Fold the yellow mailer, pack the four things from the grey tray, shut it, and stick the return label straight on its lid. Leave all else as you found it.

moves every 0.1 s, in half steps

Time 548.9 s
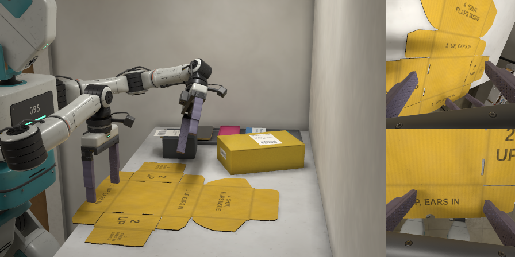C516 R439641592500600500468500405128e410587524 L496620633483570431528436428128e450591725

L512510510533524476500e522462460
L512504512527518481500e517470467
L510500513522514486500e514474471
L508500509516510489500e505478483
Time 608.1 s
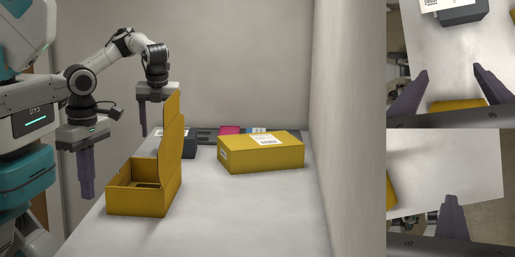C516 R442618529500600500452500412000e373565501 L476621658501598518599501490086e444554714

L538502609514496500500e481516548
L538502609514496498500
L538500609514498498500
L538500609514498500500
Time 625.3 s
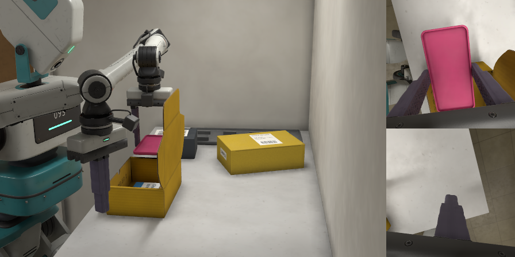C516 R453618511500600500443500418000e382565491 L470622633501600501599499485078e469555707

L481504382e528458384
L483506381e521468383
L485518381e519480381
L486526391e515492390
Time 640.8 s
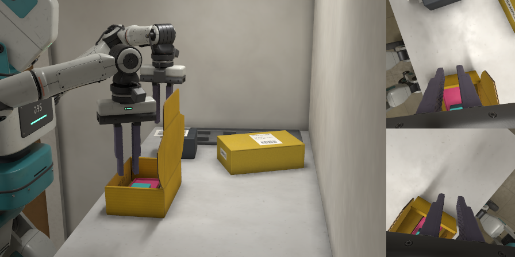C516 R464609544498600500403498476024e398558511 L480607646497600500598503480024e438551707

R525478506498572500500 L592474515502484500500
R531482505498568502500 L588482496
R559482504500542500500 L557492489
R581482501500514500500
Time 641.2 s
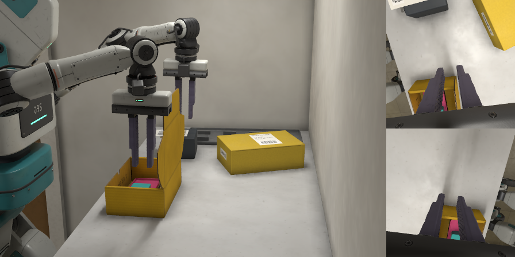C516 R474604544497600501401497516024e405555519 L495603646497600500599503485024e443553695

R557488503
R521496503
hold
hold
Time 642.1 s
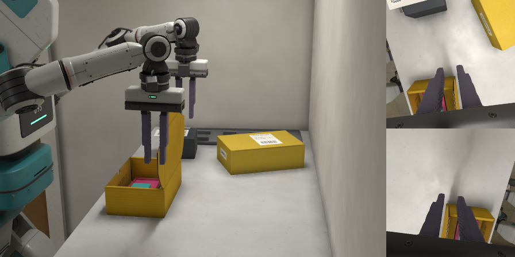C516 R479603545497600500401497515024e411555526 L495603646498600500599502484024e443553695

hold
hold
hold
R502500522500498498500 L496500476500506500500
R505500544500498498496 L492500453500510498496
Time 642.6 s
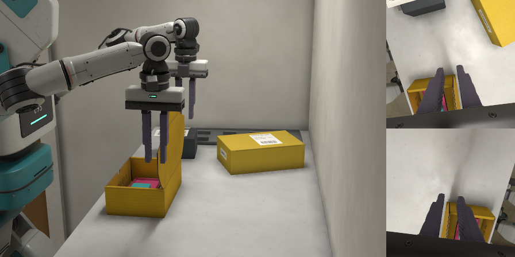C516 R479603548498600500401498514024e411555526 L495603643498600500598502482024e443553693

R505500554500498498500 L493500442499512496500
R504502550500498498500 L494500448498510498500
R503500530500498498500 L497500468498506498500
R500500510502504498496e496492501 L496500488500498498496
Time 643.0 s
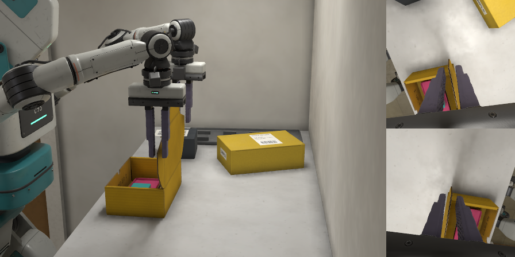C516 R480603556499600500401499513020e413554530 L493603634499600500597501476020e443553687

R487500504502532500500e487486492 L486500500500468500500
R473498506500560500496 L472500503500436500496
R470498513500574500500 L467498499500422500500e483476521
R470500517500576500497 L467498495500420500497e482474513
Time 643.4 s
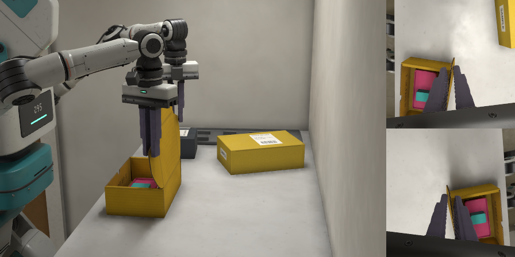C516 R475603558500600500417500555009e409551528 L488603634500600500598500522009e441550690

R475500520500576500500 L468500489500420502500e483478507
R478500524500576502497 L469500483500422502497e484480499
R482498529500578502500 L472498478500422500500
R484500529500578500497 L476500478500420500497
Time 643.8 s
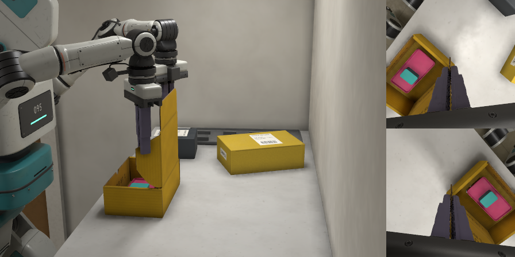C516 R471603563499600500454500589004e406547528 L482603631500600500574500567004e438545691

R487502533500578498500 L477502473498420498500
R489504530499578496500 L481502473499418496500
R493504532501578494500e484474515 L485504470497418494500
R495504529503572491500 L487504472497424492500
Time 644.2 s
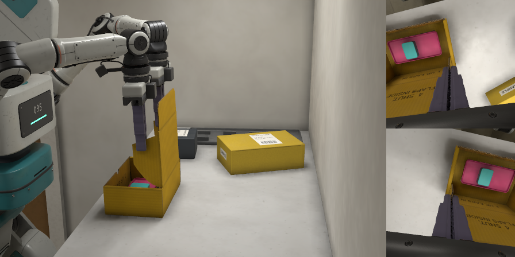C516 R469604571504600499516500599002e403542531 L477604624504600499516500599002e434540688

R489510520499546484505 L483508484496452487505e470470503
R481514509498516476500 L479514497494482477500e460464529
R474520504495502468500 L474518504495496470500
R472524503495500466500 L475522506497500466500
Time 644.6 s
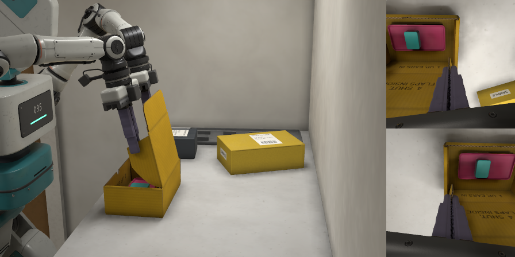C516 R464607573524597496529497596002e394538527 L472607623524597496502504600002e426533692

R474528502495498466500e453498461 L475526508497502466500e465480536
R476528500495496466500e463508461 L475526508497504466500e481492533
R477530498493494469500e474512466 L479526507499506468500e490498524
R479528497492490473500e485516470 L481526509501508471500e494500515
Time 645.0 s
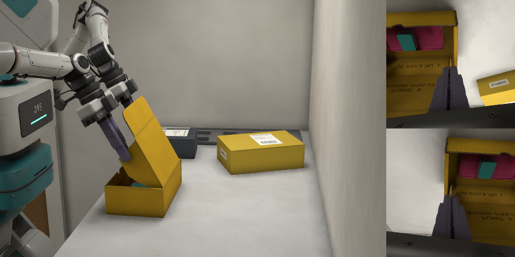C516 R460612573547588492525495597002e384538519 L468612624547588492507505600002e420529699

R483526495491488479500e490516477 L485522508502510477500e502504510
R487520494492490485500e499516482 L489516508505510483500e501502504
R493512495495496493500e502512489 L494510503503506491500e500500498
hold
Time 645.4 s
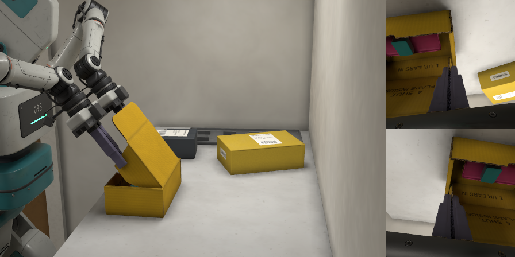C516 R457615573559580490517499599002e383540516 L465615625559580490515502599002e419529700

R500504498
L500500500
R500504498500500502524
hold
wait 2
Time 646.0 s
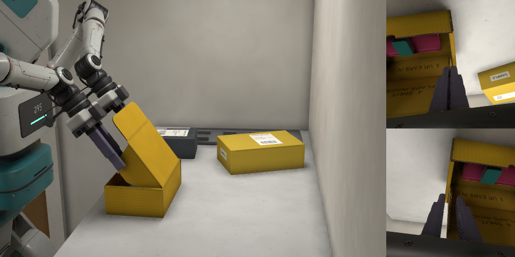C516 R457616573559581490517499599026e383540516 L465615625558581490514502599002e419529700

hold
hold
R498494500500500500534
R476468502498498500500
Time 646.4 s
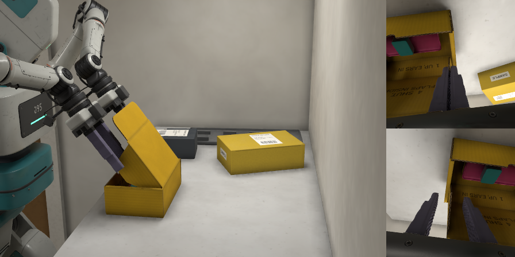C516 R456615573558581490517499599058e383541515 L465615625558581490514502599002e419529700

R453442500492490499500e469504481
R462452490474464502500e475518472
R484478476455440507500e483522472
R499492470447430509500e484524474
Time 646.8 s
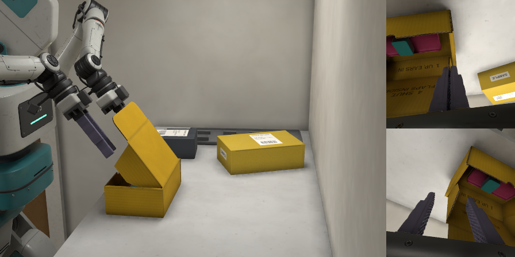C516 R449606570559580490485523596060e377543510 L465615625558581490514502599002e419529700

R501494469447428509528e484524474
R505496479448426506500e488524478
R511498490452424504500e493522483
R514502500454424503500
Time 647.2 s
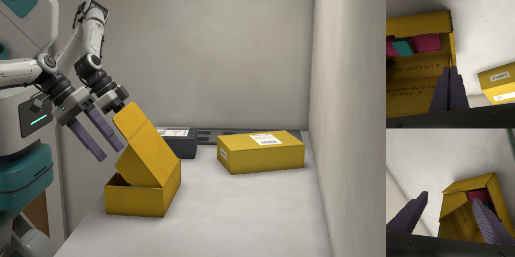C516 R451605566560580494438551559088e374548505 L465615625558581490514502599002e419529700

R515502508454424501500
R521508515456426501500
R525518518460434502495
R534536523472454501500e535498515
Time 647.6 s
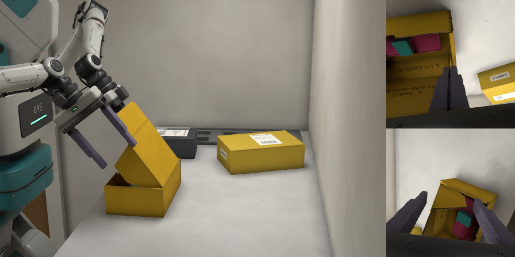C516 R456608569560580500420560504088e377552504 L465615625558581490514502599002e419529700

R538546524484476501500
R525534516
R509512505500498500495
hold
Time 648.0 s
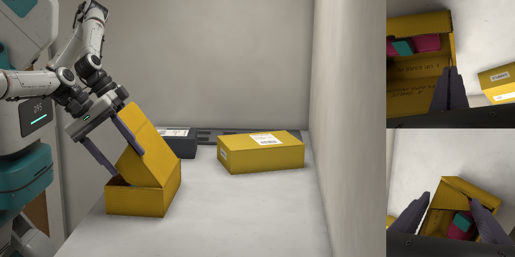C516 R460614572560580500420560496078e384551507 L465615625558581490514502599002e419529700

R500500500500500500495
hold
R500500500500500500495
hold
R500500500500500500495
hold
